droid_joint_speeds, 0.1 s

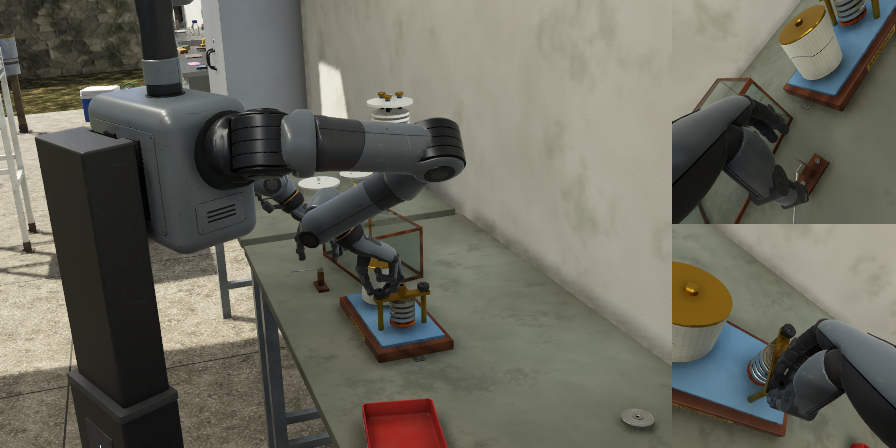R joints 75 46 -111 124 35 -89 147, 450 -96 131, 0 -1 -100, 81 -59 1, 17, tips 17 26 123, 25 61 124, 6 60 124, -13 40 64. L joints 32 65 -58 101 76 -34 -16, 549 225 91, 0 -1 -100, -62 78 -1, 68, tips 17 -4 124, 27 -89 125, 6 -89 125, -16 -88 121. Torso joints 832. Base. Camera -629 -1216 837, 61 71 -34, 74 -67 -6

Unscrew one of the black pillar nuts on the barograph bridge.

[0.20, 0.59, -0.59, 0.14, -1.35, 1.42, -1.31, 0.97, 0.000, 0.030, -0.010, 0.000, 0.000, 0.000, 0.000, 0.000, 0.000, 0.000, 0.000, 0.000, 0.00, 0.01, 0.00, 0.00, 0.02, 0.00, -0.02, 0.29, 0.000, 0.000, 0.000, 0.000, 0.000, 0.000, 0.000, 0.000, 0.000, 0.000, 0.000, 0.000, -0.001, 0.000, 0.000, 0.00]
